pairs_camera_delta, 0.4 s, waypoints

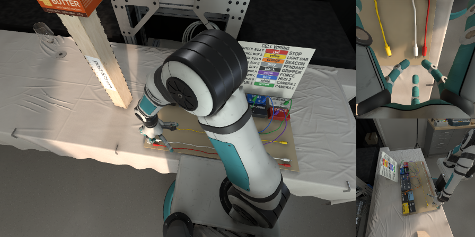R -113 88 836, 3 48 88, -90 40 -18, 117, tips 0 -118 127, 112 -37 129, 13 18 146, -35 48 146, -21 -7 146. Base. Camera 869, 0 -47 -88

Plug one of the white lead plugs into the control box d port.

position x=+29 y=+21 z=+47 rotation rx=+1.2 ry=-6.0 rz=+1.2 grip=-1 thumb thumb_x=+0 thumb_y=+0 thumb_z=+0 middle middle_x=+0 middle_y=+0 middle_z=+0 ring ring_x=+0 ring_y=+0 ring_z=+0 little little_x=+0 little_y=+0 little_z=+0 | base forward=+0 left=+0 turn_left=+0.0
